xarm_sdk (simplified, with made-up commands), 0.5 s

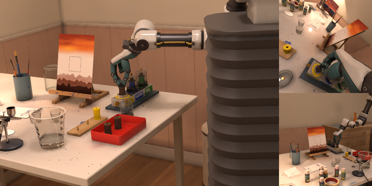R 453 -389 834, 0 0 -100, 90 -43 0, 4, tips 15 38 123, 23 58 125, 6 56 124, -10 42 56, -22 42 51. Base. Camera 205 1306 1338, 10 -95 -31, -99 -9 -6
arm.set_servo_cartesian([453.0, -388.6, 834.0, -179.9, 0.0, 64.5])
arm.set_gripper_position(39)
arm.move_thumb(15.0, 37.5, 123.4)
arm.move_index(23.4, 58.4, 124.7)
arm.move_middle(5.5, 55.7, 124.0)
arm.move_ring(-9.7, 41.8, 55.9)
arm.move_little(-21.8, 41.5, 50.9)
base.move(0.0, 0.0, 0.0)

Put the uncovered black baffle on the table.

arm.set_servo_cartesian([446.5, -385.7, 873.0, -180.0, -0.1, 64.5])
arm.set_gripper_position(0)
arm.move_thumb(17.1, 57.8, 115.4)
arm.move_index(21.4, 47.4, 120.5)
arm.move_middle(5.5, 48.7, 120.3)
arm.move_ring(-10.7, 43.6, 55.3)
arm.move_little(-21.3, 41.1, 51.7)
base.move(0.0, -0.1, 0.0)
